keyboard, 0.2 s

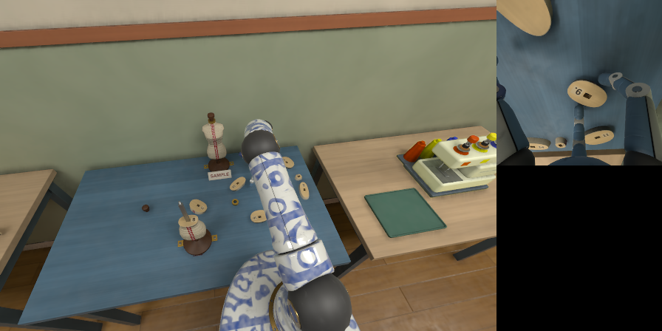R 61 785 651, 0 100 0, 43 0 90, 114, tips 0 -111 127, 36 21 147, -36 20 147. Base. Camera 803, 0 76 66, 100 0 0

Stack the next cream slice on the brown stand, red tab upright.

> x11 index -4 -2 2 middle 5 -2 2
